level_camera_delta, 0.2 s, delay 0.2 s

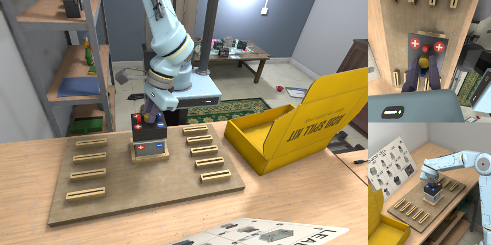R -71 351 458, -30 93 -20, -56 0 83, 20. Camera 513, 5 63 77, 100 -8 0

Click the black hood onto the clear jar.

R500510500500501500480
